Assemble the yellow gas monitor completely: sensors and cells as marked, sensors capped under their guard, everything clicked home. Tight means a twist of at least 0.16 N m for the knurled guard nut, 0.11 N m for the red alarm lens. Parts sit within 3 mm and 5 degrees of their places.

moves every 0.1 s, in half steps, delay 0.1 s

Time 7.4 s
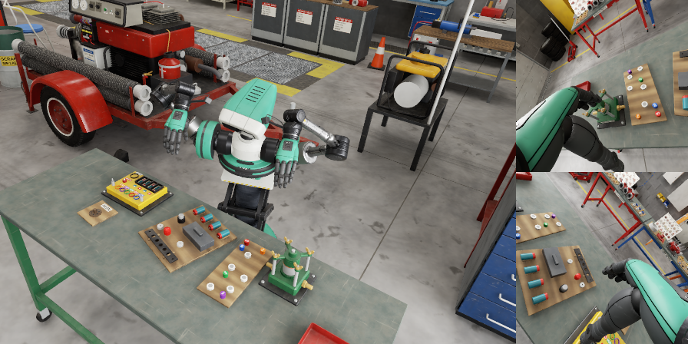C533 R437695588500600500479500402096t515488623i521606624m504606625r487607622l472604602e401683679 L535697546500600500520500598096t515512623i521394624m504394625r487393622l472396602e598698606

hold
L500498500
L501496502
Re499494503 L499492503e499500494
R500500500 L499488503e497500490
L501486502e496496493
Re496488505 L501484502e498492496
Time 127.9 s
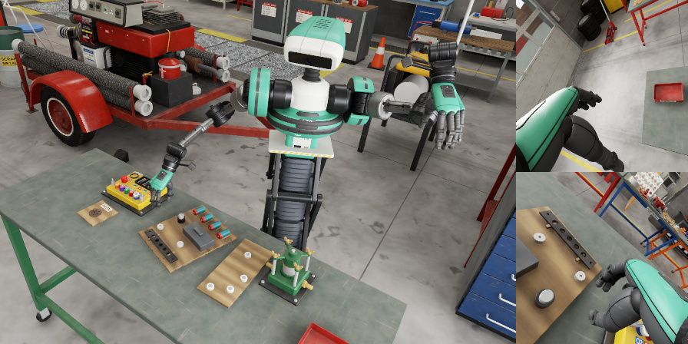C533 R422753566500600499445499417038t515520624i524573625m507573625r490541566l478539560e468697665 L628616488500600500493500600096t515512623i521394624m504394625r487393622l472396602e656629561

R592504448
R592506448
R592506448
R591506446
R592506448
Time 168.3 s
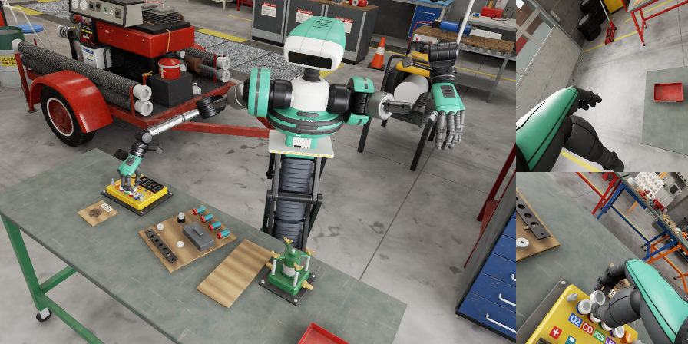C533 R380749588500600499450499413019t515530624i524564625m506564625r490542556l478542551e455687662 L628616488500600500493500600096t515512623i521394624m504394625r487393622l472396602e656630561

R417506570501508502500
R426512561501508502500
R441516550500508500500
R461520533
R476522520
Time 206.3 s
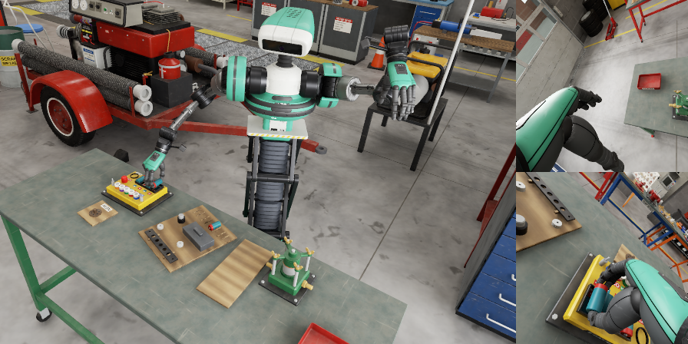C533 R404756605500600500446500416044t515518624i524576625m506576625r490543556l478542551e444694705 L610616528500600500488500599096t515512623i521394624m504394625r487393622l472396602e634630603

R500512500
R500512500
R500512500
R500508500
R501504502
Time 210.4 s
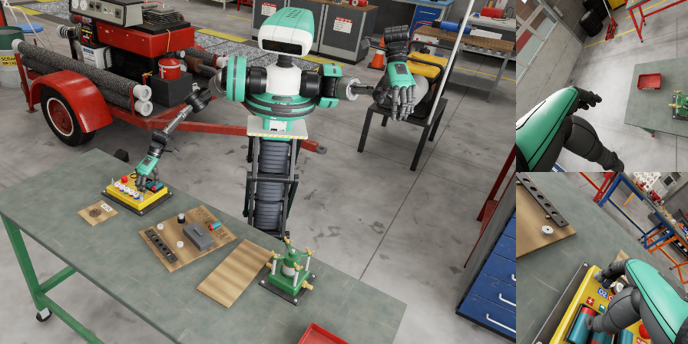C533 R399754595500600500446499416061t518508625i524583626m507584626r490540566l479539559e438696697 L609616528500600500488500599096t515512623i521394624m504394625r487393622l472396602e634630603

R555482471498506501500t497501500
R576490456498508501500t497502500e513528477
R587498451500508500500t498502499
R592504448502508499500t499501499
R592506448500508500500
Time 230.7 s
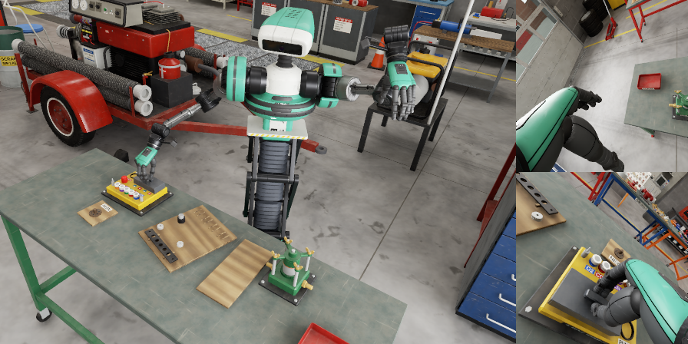C533 R394754610500600496444497418015t515530625i524560626m506561626r490543556l478541551e450698705 L610616528500600500488500599096t515512623i521394624m504394625r487393622l472396602e634630603

R500484500t500495500r500498506l500499503
R501476497t500501500i500501500m500501500r500499504l501499506
R514472483t500499500i500503500m500503500r500500503
R529474466t500498500i500503499m500503500r500501504l501499504e492504489
R548484447502500499500l500500502e490514478
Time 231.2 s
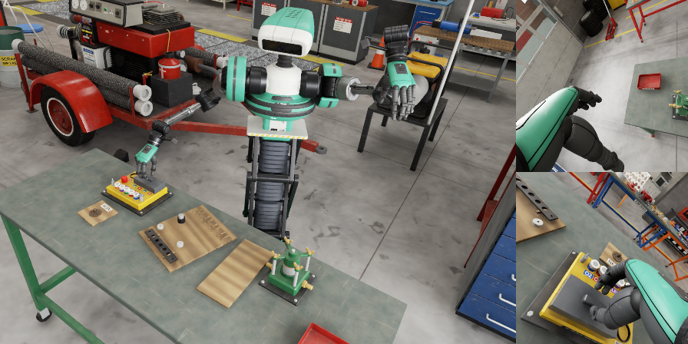C533 R396749608500600496443496418028t515525625i524569626m506568626r490540562l479539558e450698706 L610616528500600500488500599096t515512623i521394624m504394625r487393622l472396602e634630603

R560496434r500501503
R564504429r500500502
R566508428
R566510428503498501500r500499501
R566512428
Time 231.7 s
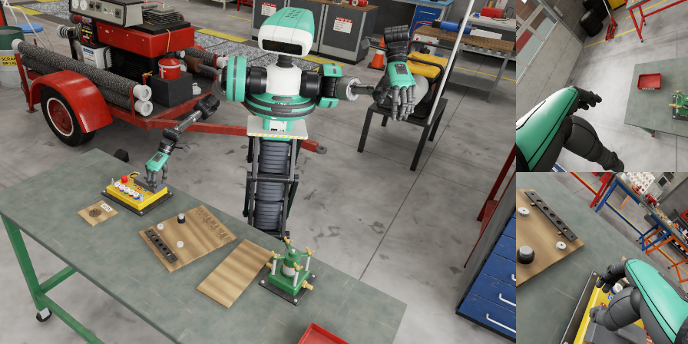C533 R414749589500600498444498417033t515523625i524571625m506571626r490541566l478539559e448706693 L610616528500600500488500599096t515512623i521394624m504394625r487393622l472396602e634630603

R564514429
R564516429
R564520429
R563522432502498499500
R556522440
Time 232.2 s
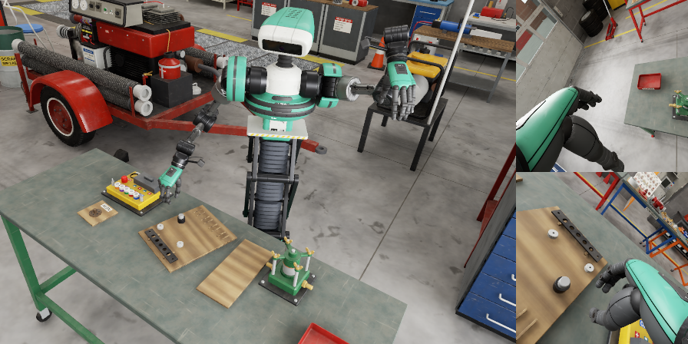C533 R431754570500600499444499417033t515523625i524571625m506571626r490540566l478539559e451714677 L610616528500600500488500599096t515512623i521394624m504394625r487393622l472396602e634630603

R545522453
R530520468500500500500
R519518481
R509510491
hold
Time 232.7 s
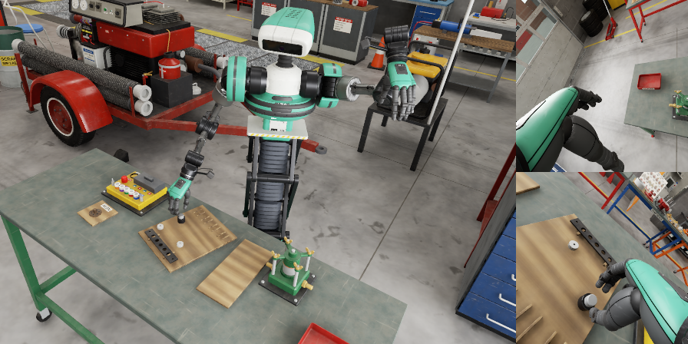C533 R438759562500600500444499417033t515523625i524571625m506571626r490540566l478539559e454717669 L610616528500600500488500599096t515512623i521394624m504394625r487393622l472396602e634630603

hold
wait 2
R499508503
R497514504
R497522504
R498524501t500504500i500498500m500496500
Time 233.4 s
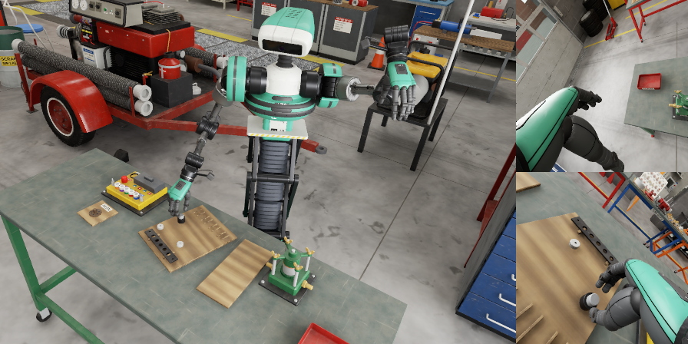C533 R438761563500600499445499417033t515523625i524571625m506571626r490540566l478539559e454717669 L610616528500600500488500599096t515512623i521394624m504394625r487393622l472396602e634630603

R500520500t500509500i500492500m500491500
R502512499t500512500i500489500m500488500
R502506499t500505500i500489500m500494500
R501504502t500502500i500495500m500495500
R501502502t501506498i499499499m500496498
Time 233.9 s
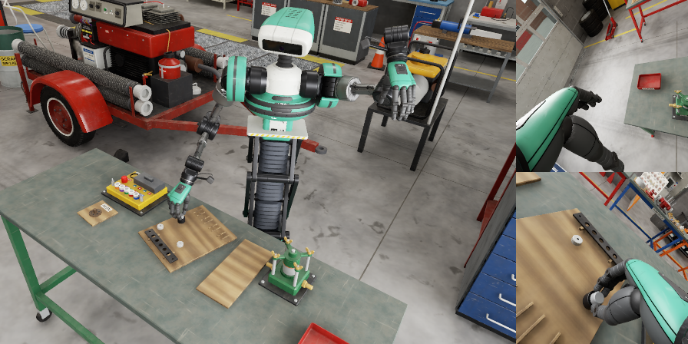C533 R438764563499600499445499417017t515530625i524562626m506562626r490540566l478539559e455718669 L610616528500600500488500599096t515512623i521394624m504394625r487393622l472396602e634630603

Rt502516495i499496498m499492497r500500498l501500498
Rt503524491i498491496m499489494r500500497
Rt503525490i498489496m499488494l501500497
R500498500t502524491r500500497
R498486501i498489496r500500497l501500498
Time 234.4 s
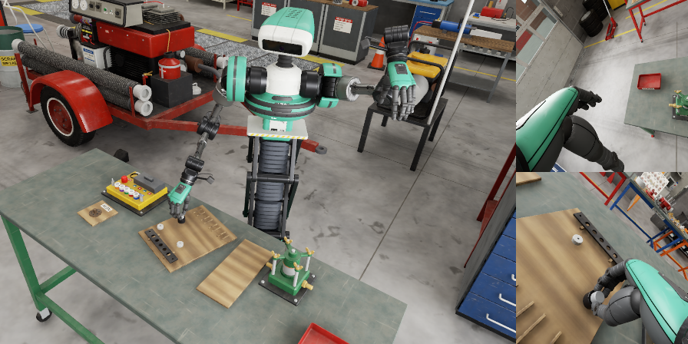C533 R438765563500600499444499417014t515533624i523562625m506561625r490540563l479539556e455718670 L610616528500600500488500599096t515512623i521394624m504394625r487393622l472396602e634630603

R496472502l501500498
R487454514r500500497l500500498
R474442528e472482524
R454440545r500501497l500500498e465476540
R437444559e469472551
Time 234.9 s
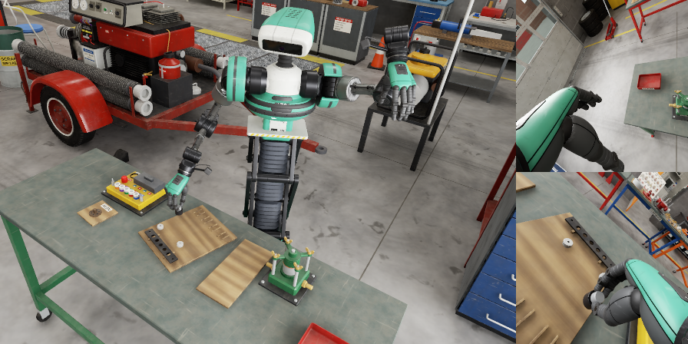C533 R433753568499600499444499417014t515533624i523562625m506561625r490540559l479540554e450714675 L610616528500600500488500599096t515512623i521394624m504394625r487393622l472396602e634629603

R429454570
R428460573t501523491r499501498l500501499
R426468574
R425474575
R423480576r500501499l500501499
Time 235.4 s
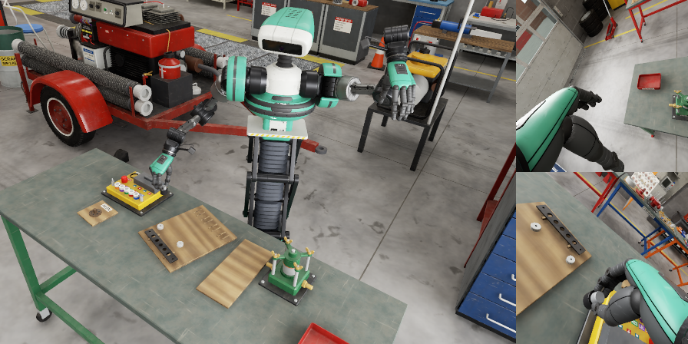C533 R413743587500600499445499417014t515533624i523562625m506561625r490541557l478541552e446706691 L610616528500600500488500599096t515512623i521394624m504394625r487393622l472396602e634630603

R424484578
R422488579
R422492579
R422498579
R424504578
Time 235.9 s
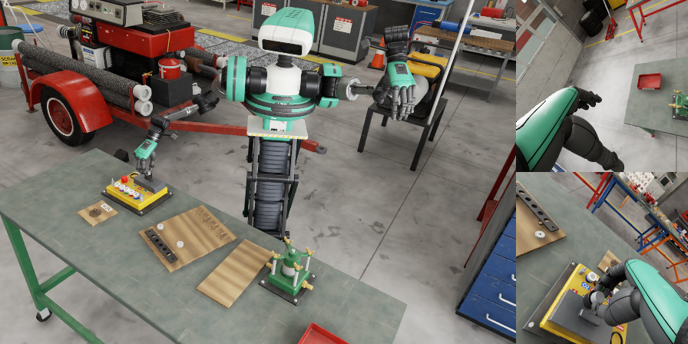C533 R392740608500600499445499417014t515533624i523562625m506561625r490542556l478541551e447698703 L610616528500600500488500599096t515512623i521394624m504394625r487393622l472396602e634630603

R423512576
R426520574
R438532563
R455540547
R474540528
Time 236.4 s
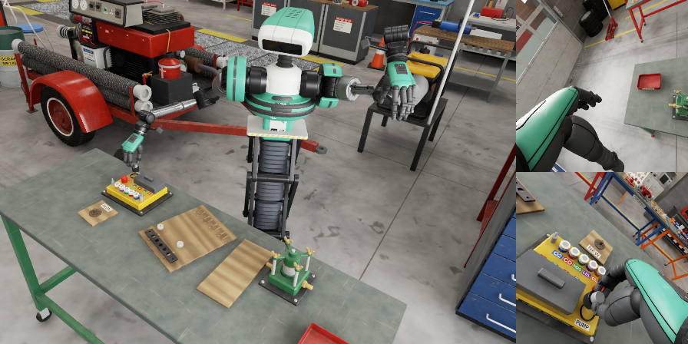C533 R375747625500600499445499417014t515533624i523562625m506561625r490542556l478541551e446695706 L610616528500600500488500599096t515512623i521394624m504394625r487393622l472396602e634630603

R489532513
R497518504t500523491r500501500
hold
hold
hold
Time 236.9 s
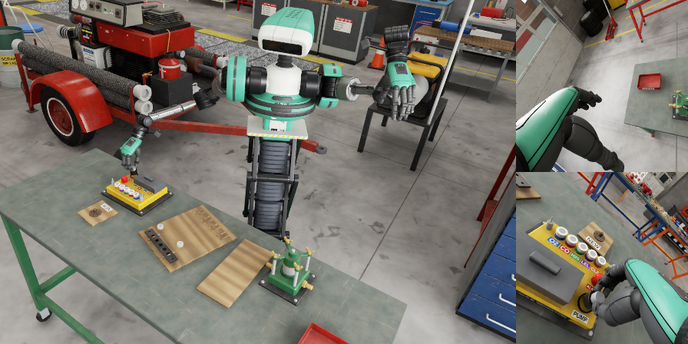C533 R373752627500600499445499417014t514533624i523562625m506561625r490543556l478541551e447696705 L610616528500600500488500599096t515512623i521394624m504394625r487393622l472396602e634630603

R503506501
R503512501
R501514502
R500512500
R500512500
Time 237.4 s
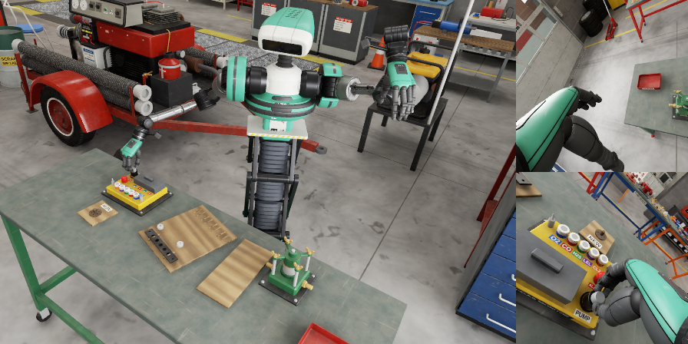C533 R373754627500600499445499417014t514533624i523562625m506561625r490543556l478541551e447697705 L610616528500600500488500599096t515512623i521394624m504394625r487393622l472396602e634630603

R500512500
R500514500
R501516502
R501520502
R501526502
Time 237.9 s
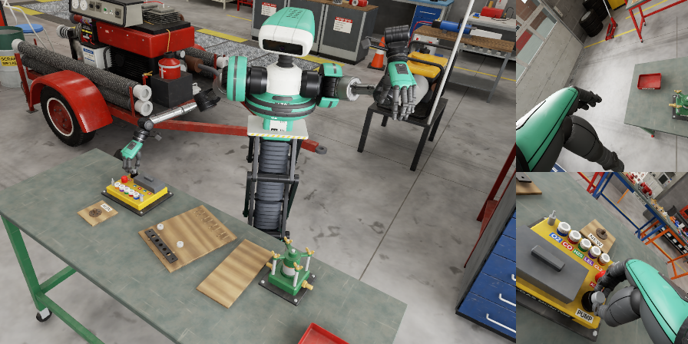C533 R373756627499600499445498417013t513533624i523561624m505561625r490543556l478541551e447698704 L610616529499600500488500599096t515512623i521394624m504394625r487393622l472396602e634630603

hold
Rt504524491i499490497
hold
hold
R501528502
R501532502
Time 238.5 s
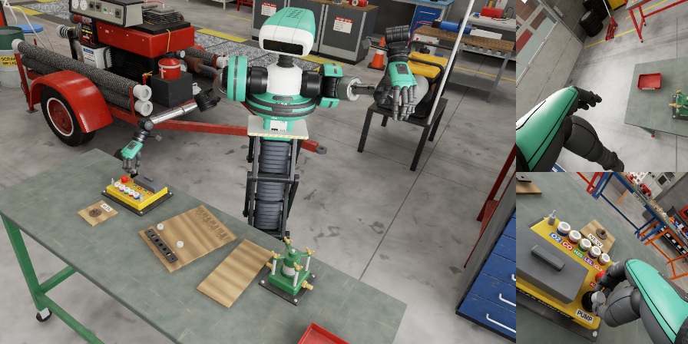C533 R373756627498600498445498417013t514533624i524561624m505560625r490543556l478541551e447698704 L610616529499600500488500599096t515512623i521394624m504394625r487393622l472396602e634630603

R501536502
R502538504
R501538502
hold
hold
R501524502t503519494i499493498m500492497
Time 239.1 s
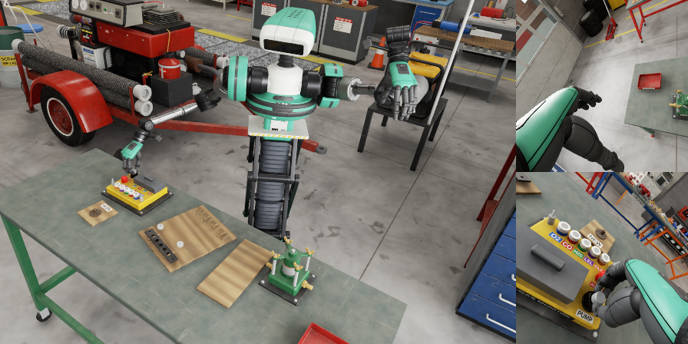C533 R373756626498600498445497417013t514532624i524560624m505560624r490543556l478541551e447698704 L611616529499600500488500599096t515512623i521394624m504394625r487393622l472396602e634630603

R501512502t501506498i500498499m500497499
R501504502t500499500i500500499m500500499
R503500501t500498500i500501500m500501500
R503498501t500498500i500502500m500502500
Rt500498500i500502500m500502500
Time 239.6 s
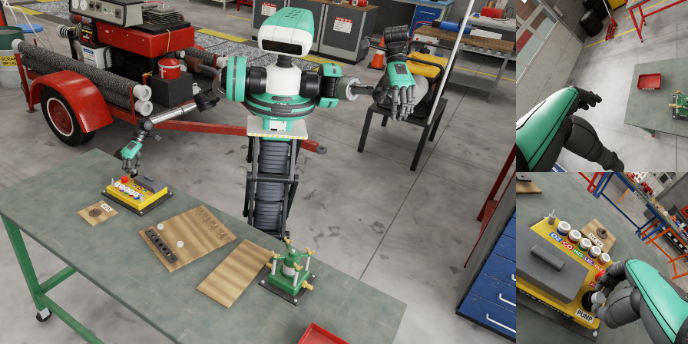C533 R373756626500600499445499417017t514530624i524562624m505561624r490543556l478541551e447698704 L609616528500600500488500599096t515512623i521394624m504394625r487393622l472396602e634630603

R503496501t500496500i500505500m500506500r500499501l500499501
R500496500t501496500i500506501m500506500r500498504l500499504
R500492500m501506500r500499504l500499503
R500486500i500502501m501502501r500499507l501499506
R500478500l501499504
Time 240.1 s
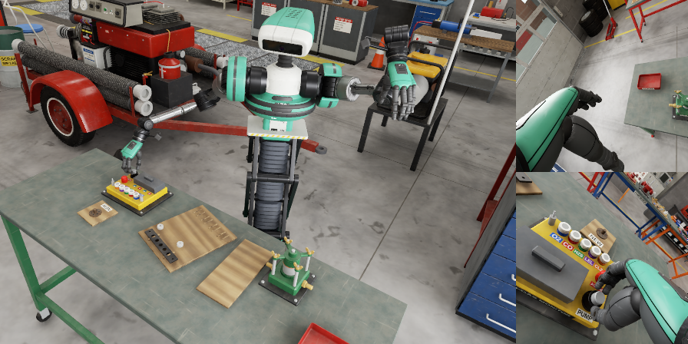C533 R373755627500600499445499417028t514525624i524568625m506568624r490541559l478540554e447697704 L610616528500600500488500599096t515512623i521394624m504394625r487393622l472396602e634630603

R498472501r500499505l501499504
R500480500r500500502
Rr500500502
Rl500500501
hold
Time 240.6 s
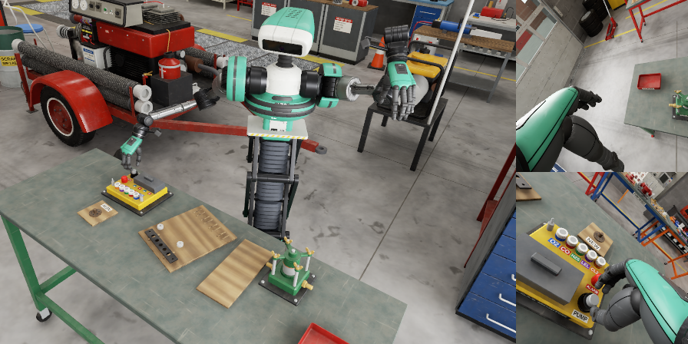C533 R373751627500600499445499417029t514525624i524568625m506569625r490540566l479539559e447696705 L610616528500600500488500599096t515512623i521394624m504394625r487393622l472396602e634630603

hold
Rt500496501i499506501m499496498
Rt500485503i497518503m499483486
Rt500472501i496529501m499476469
Rt501469498i494530497m500481458
Rt501476497i494520496m501491465
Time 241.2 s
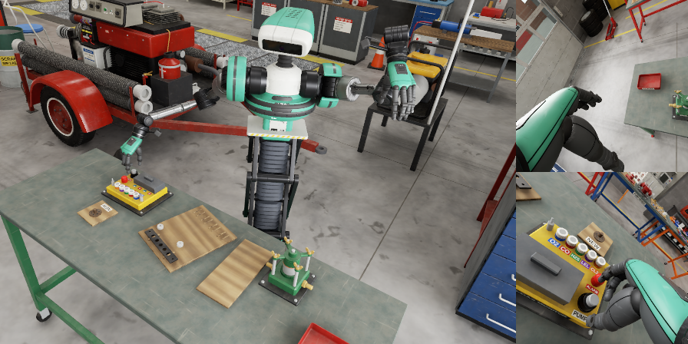C533 R373751627500600499445499417055t515501626i520596627m505545595r490540566l479539560e447696705 L610616528500600500488500599096t515512623i521394624m504394625r487393622l472396602e634630603

Ri495509497m501498482
Rm501499494
Rm500500497
R501498497t500502501i500497501
R503494489t500508501i500492501
R508492477500502500500t500511501i500488501
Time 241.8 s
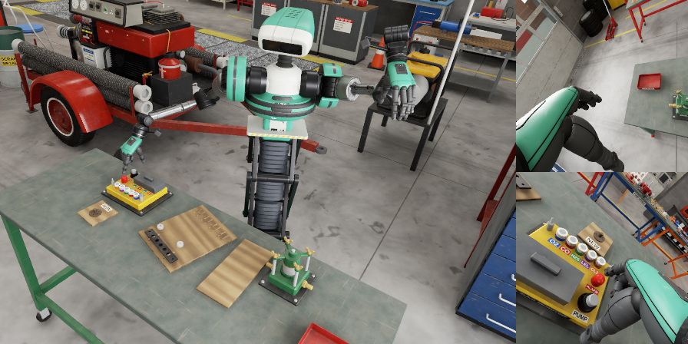C533 R373750626500600499445499417070t515488623i515604624m506543575r490540566l479539560e447696705 L610616528500600500488500599096t515512623i521394624m504394625r487393622l472396602e634630603

R519494460500504500500t500514501i500488499
R528498442500504500500i500488491
R536504424500506500500i500487484
R541508412500506500500t500501497i501489484
R544510408500506500500t500504493i500497492
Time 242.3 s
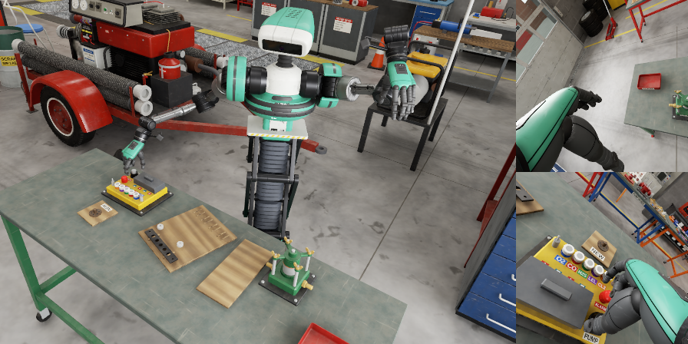C533 R380750612500600499441499419043t515504625i515581614m506543575r490540566l479539560e445701698 L610616528500600500488500599096t515512623i521394624m504394625r487393622l472396602e634630603

R544510408500508500500t500510486i500497497
R544512408500508500500t501512484i500498499
R544514408500508500500t500509491i500499499m500500499
R544514408500506500500t500503503i501494498m500500498r500500498l500500499
R544514408500506500500t500501498i500499500m500500499r500499500l501500500
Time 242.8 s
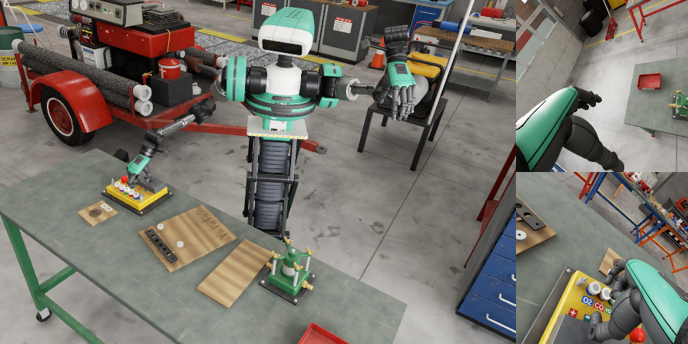C533 R392753588500600500436500423029t516516609i516577608m506543574r490540566l479539560e444709682 L610616528500600500488500599096t515512623i521394624m504394625r487393622l472396602e634630603

R545514410500508500500t500501499i501496499r500500499
R545516410498508501500t500508495i501494498m500500497r500500498l500501498
R545518410498506501500t500500497i500502501m500500501r500500501l500500501
R545518410500506500500i499504501r500500501l500500501
R543518411500506500500
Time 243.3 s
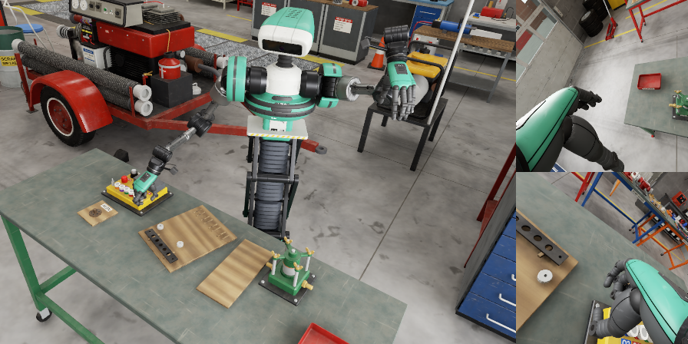C533 R404758564500600500431500428023t516520608i517572607m506543573r490540565l479539559e447714661 L610616528500600500488500599096t515512623i521394624m504394625r487393622l472396602e634630603

R544518408498506501500
R545520410498508501500
R545520410500508500500
R543522411500506500500
R542522414498506501500
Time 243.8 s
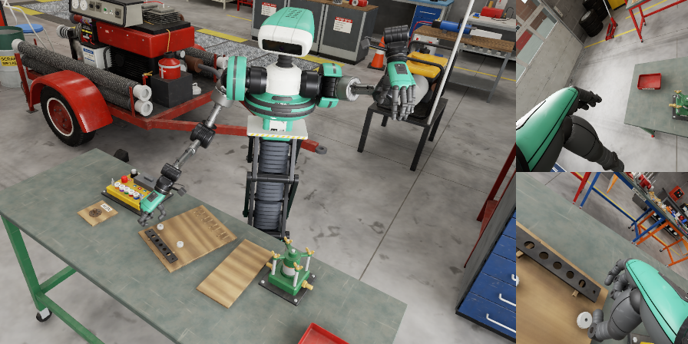C533 R415763539500600500426500433028t516517607i516576607m506543574r490540566l479539560e454714637 L610616528500600500488500599096t515512623i521394624m504394625r487393622l472396602e634630603

R539522425498506501500
R532522437498506501500
R522520456
R513516473500502500500
R505510488
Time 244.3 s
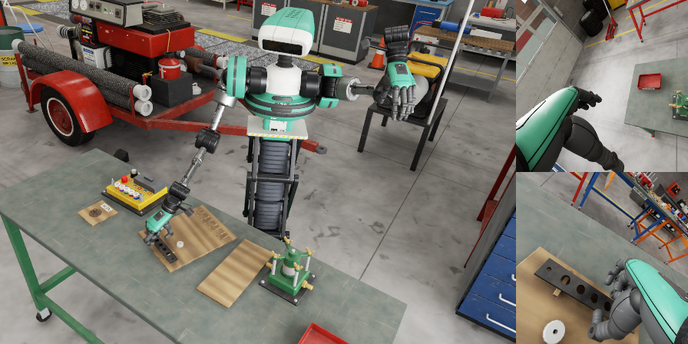C533 R424769523499600500423499436028t516517607i516576607m506543574r490540566l479539560e461708621 L610616528500600500488500599096t515512623i521394624m504394625r487393622l472396602e634630603

hold
hold
hold
hold
R496506502
R496512505
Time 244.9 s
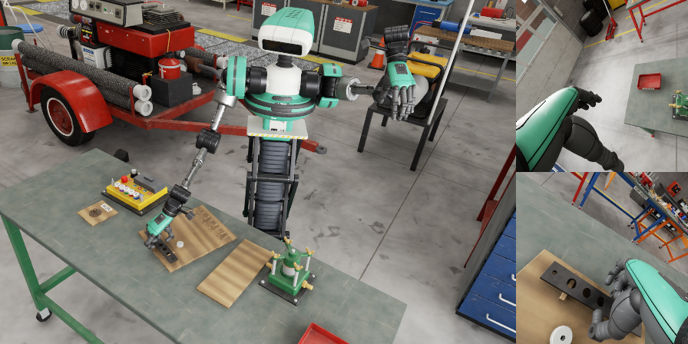C533 R424770522500600500423499436028t516517607i516576607m506543574r490540566l479539560e461708621 L610616528500600500488500599096t515512623i521394624m504394625r487393622l472396602e634630603

R497518504
R499520503t500503500i500497500
R500516500t501509500i501492500
R500510500t501508500i500496500
R500506500t500503499i500498499m500500499r500500499l500500499
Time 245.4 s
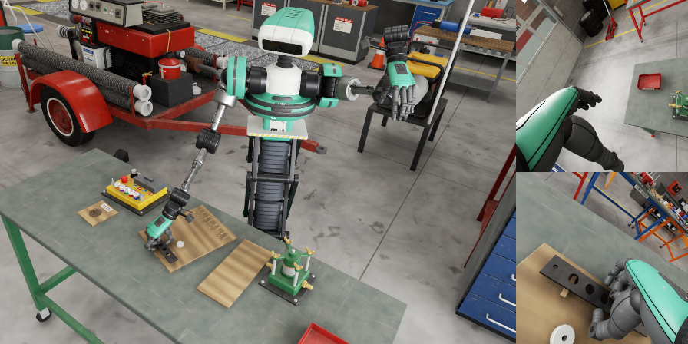C533 R423774522500600500423500436020t516522607i517571608m506543574r490540566l479539560e461708620 L610616528500600500488500599096t515512623i521394624m504394625r487393622l472396602e634630603

Rt501503498i501496498m500500497r500500497l500500497
Rt500506498i501493498l501500497
Rm500500497r500500497
Rt501507498i501493498m500500497r500500497l501501497
Rt501507498i501492498m500500497
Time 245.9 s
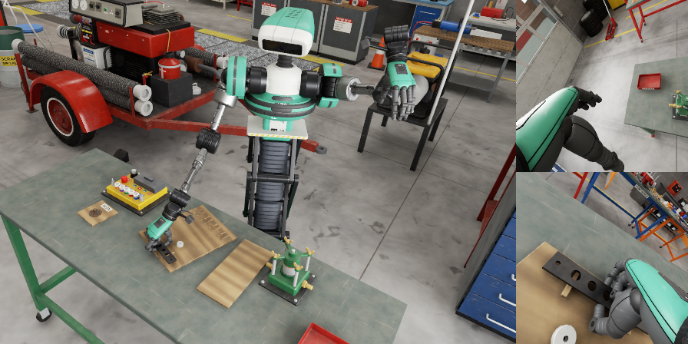C533 R423775522500600500423500436016t516525606i517569607m506543571r490540563l479539557e461708620 L610616528500600500488500599096t515512623i521394624m504394625r487393622l472396602e634630603

Rt501507498m500500497r500500497
Rm500500497r500500497l500500498
Rt501508498i501493498m500500497l500500498
R502496499t501509498m500500497r500501497l500500498
R502490499i501494498m500500497l500501498
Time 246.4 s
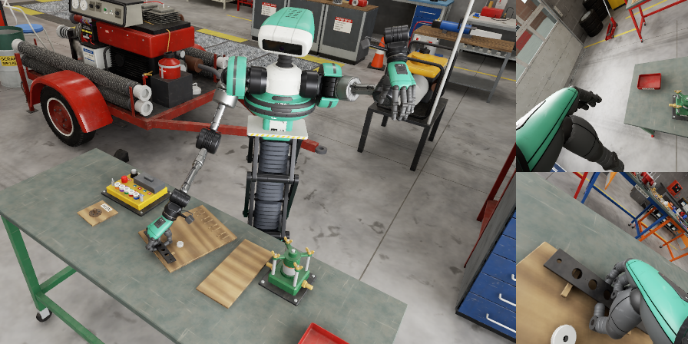C533 R423775522500600500423500436012t518527606i518565607m506544566r491540559l479540553e461707620 L610616528500600500488500599096t515512623i521394624m504394625r487393622l472396602e634630603

R501484502t500509497i501493497
R497476506t500509497m500501497r499501499
R488472520500498500500i501494497l500501499
R477468533500496500500t500507498i501496498r499501499e474516544
R464466551500494500500t500504499i500498499r500501499
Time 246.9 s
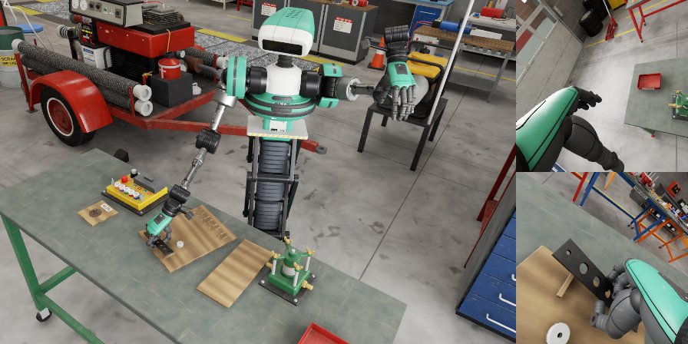C533 R422769525499600500423499436008t518531605i518561606m506546563r490542557l478541551e458710626 L610616528500600500488500599096t515512623i521394624m504394625r487393622l472396602e634630603

R457466564500492500500t500502499i500499500
R454468570500492500500t500501500i500501501m500499501r500501501l500500501
R452472571500492500500t499500500m500499502r500500502l501499502
R452474571502492499500i500501500m500499504r500499503l501499503
R452476571502492499500t500501500i500499500m500499504r500499503l501499503
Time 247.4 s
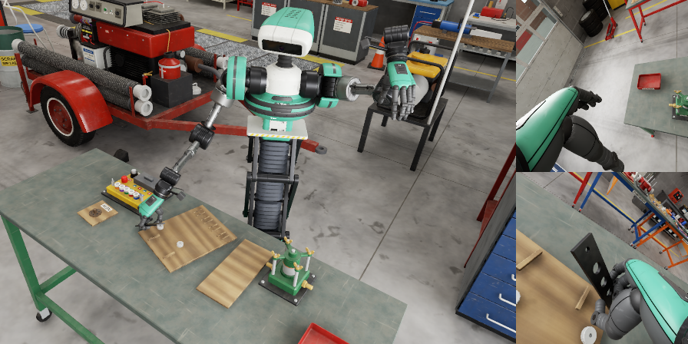C533 R410761542499600499428499430007t518532606i518563607m506545564r490542557l478541552e448713645 L610616528500600500488500599096t515512623i521394624m504394625r487393622l472396602e634630603

R452476571500492500500m500499504r500499503l500499503
R451478574500492500500t500501500m500499504r500499503l500499503
R451480574503492501500r500499503
R450482572503492501500m500500502
R450482572500492500500m500500502r500500502l501500501
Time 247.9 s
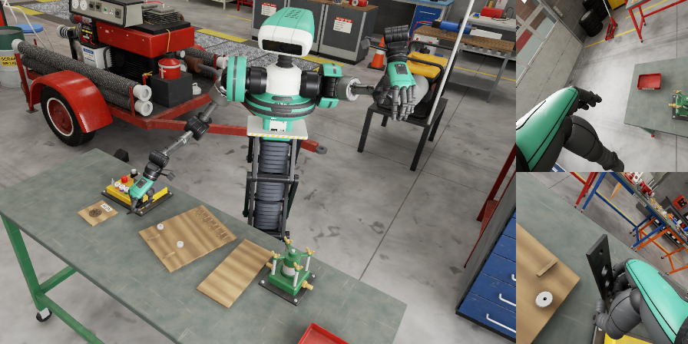C533 R398755561498600500434499425005t517532606i518562607m506543570r490540562l478540556e441711662 L610616528500600500488500599096t515512623i521394624m504394625r487393622l472396602e634630603

R451482574500492500500
R451484574502492499500l500500501
R451486574502492499500
R451488574500492500500r500500501
R453490573501492502500m500500501
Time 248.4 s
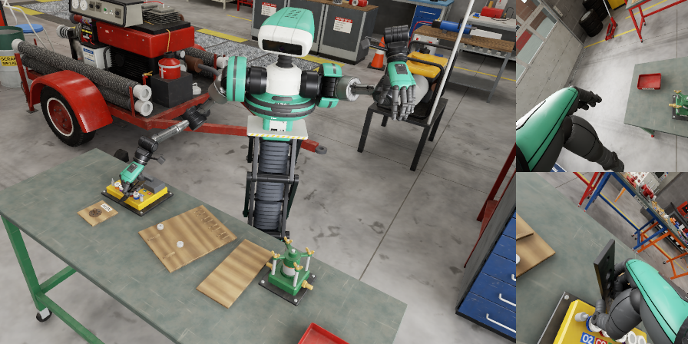C533 R384751581499600500440499420006t517532606i518562607m506543572r490541564l478540558e438706678 L610616528500600500488500599096t515512623i521394624m504394625r487393622l472396602e634630603

R458494566503494501500
R464498556502496499500
R474504539500496500500l501500501
R484508525
R493508513
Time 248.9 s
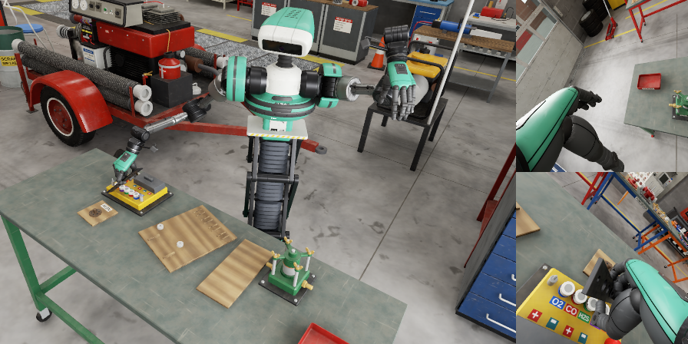C533 R375751595498600500444499417006t517532606i518562608m506543572r490541565l479540558e437703685 L610616528500600500488500599096t515512623i521394624m504394625r487393622l472396602e634630603

hold
hold
hold
Rt501503499i500497499m500500499r500500499l500500499
Rm500500498r500500497l500500498
Rt501504498m500500497
